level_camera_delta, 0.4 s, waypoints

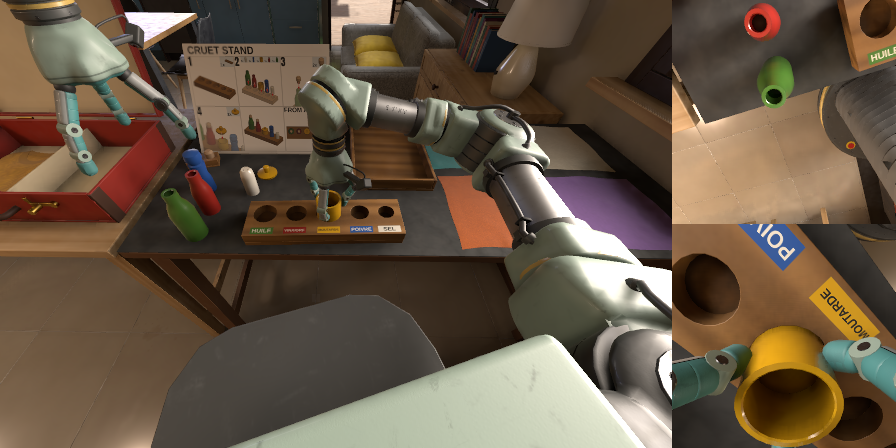R -14 411 400, 0 100 0, -96 0 -28, 50, tips 0 -30 146, 30 18 146, -29 17 146. L -326 217 362, 0 100 0, 98 0 19, 142, tips 0 82 147, 71 -41 147, -71 -41 147. Base. Head -16 50. Camera 477, 0 77 64, 100 0 0

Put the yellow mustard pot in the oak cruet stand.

R500510499501500500485t500512496i482491494m518493494 L500500500500499500500
